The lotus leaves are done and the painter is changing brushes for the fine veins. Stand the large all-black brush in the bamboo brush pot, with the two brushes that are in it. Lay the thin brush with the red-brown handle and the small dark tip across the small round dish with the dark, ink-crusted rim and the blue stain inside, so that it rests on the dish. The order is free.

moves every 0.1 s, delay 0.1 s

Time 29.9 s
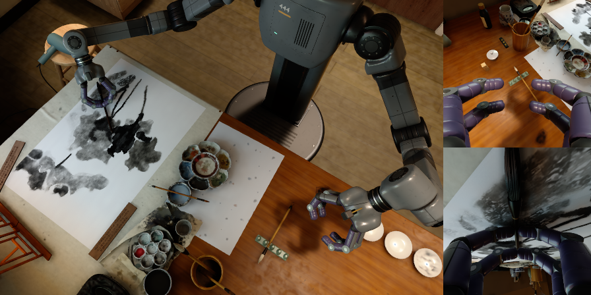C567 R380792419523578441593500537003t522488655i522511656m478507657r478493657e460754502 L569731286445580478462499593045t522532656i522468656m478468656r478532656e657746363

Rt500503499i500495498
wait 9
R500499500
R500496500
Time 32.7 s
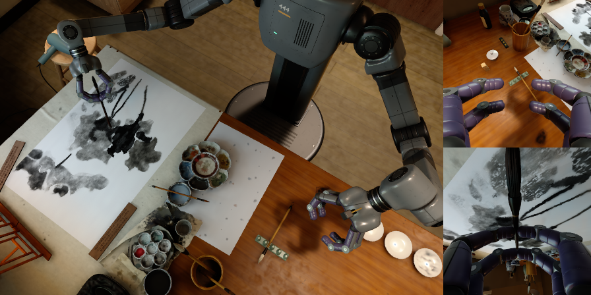C567 R385774413522580444589508546002t522489656i522510656m478507657r478493657e458752503 L569731286445581478462499593045t522532656i522468656m478468656r478532656e657746363

R536466463499483515500e497500491
R536466462499482515500e494497490
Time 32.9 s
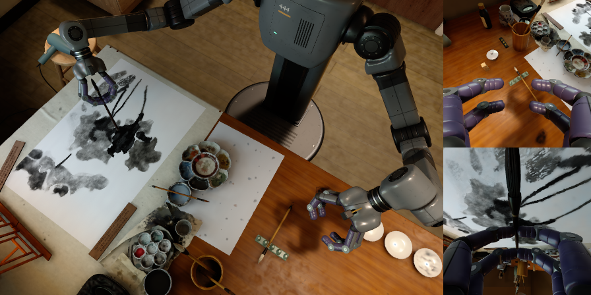C567 R392766405519582446581518556002t522489656i522510656m478507657r478493657e457752501 L569731286445580478462499593045t522532656i522468656m478468656r478532656e657746363

R536466463499482515500e491494489
R535465463499482515500e487490489
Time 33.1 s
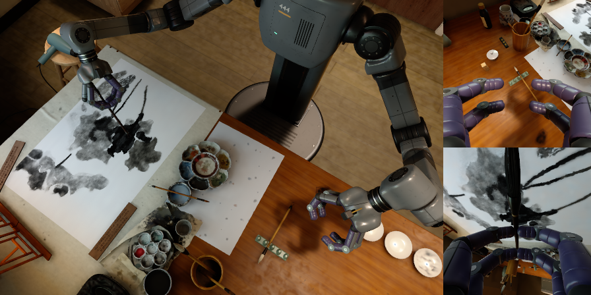C567 R400759397517584448570527566002t522489656i522510656m478507657r478493657e455751498 L569731286445581478462499593045t522532656i522468656m478468656r478532656e657746363

R535466463499482515500m500494497r500506497e481481493
R535466464499482515500i500496498
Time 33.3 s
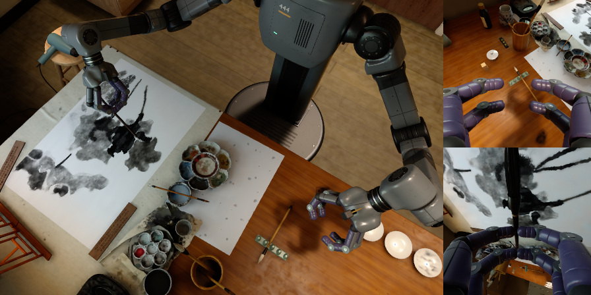C567 R408752389514585450556535575002t522489656i522510656m478507657r478493657e451747497 L569731286445581478462500593045t522532656i522468656m478468656r478532656e657746363

R536467464498482515500t500503498m500493496r500507496
R537468463498482515500
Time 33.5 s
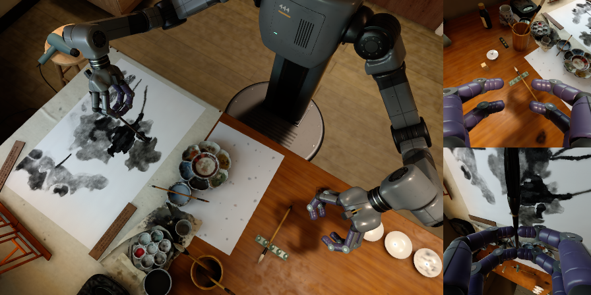C567 R416745381510587452541541582002t522489656i522510656m478507657r478493657e448743493 L569731286445581478462500593045t522532656i522468656m478468656r478532656e657746363

R537470461499482515500e489488468
R538473460499482515500e492490463
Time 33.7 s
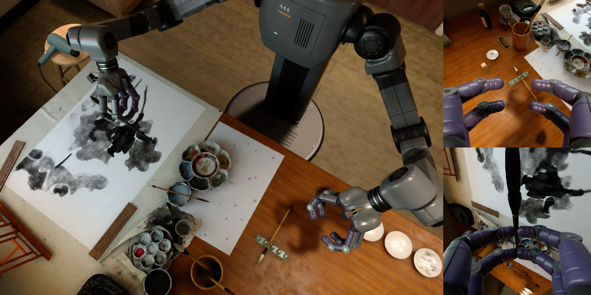C567 R424738373506588452525545586002t522489656i522510656m478507657r478493657e445740486 L569731286445581478462500593045t522532656i522468656m478468656r478532656e657746363

R539477459498482515500e495491462
R540480459498482515500e497491462
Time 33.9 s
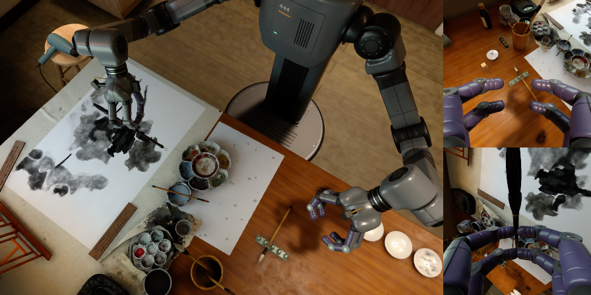C567 R432732364503588453507547588002t522489656i522510656m478507657r478493657e444738477 L569731286445581478462500593045t522532656i522468656m478468656r478532656e657746363

R541483459498482515500e499490461
R541487458498483515500e502490461
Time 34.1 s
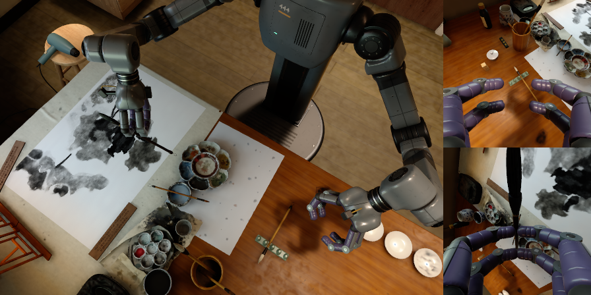C567 R441728355499588452489548587002t522489656i522510656m478507657r478493657e443735468 L569731286445581478462500593045t522532656i522468656m478468656r478532656e657746363

R542490457498483515500e505490461
R542492457498483515500e507490461
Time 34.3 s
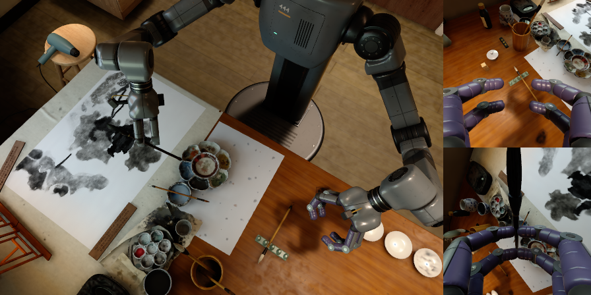C567 R449726345495587451473546585002t522489656i522510656m478507657r478493657e444733459 L569731286445581478462500593045t522532656i522468656m478468656r478532656e657746363

R542494457498483515500e509489461
R542495457499483515500e512488461
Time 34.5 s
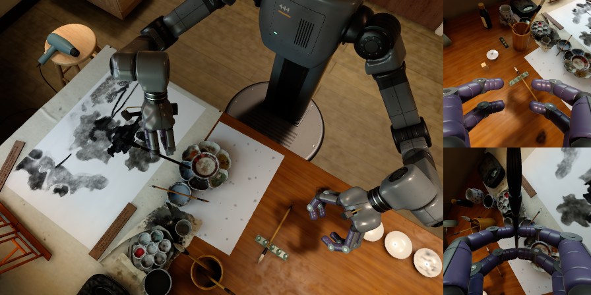C567 R459724336492586450457542580002t522489656i522510656m478507657r478493657e446730450 L569731286445581478462500593045t522532656i522468656m478468656r478532656e657746363

R542495457499483515500e514488462
R543495457498483514500
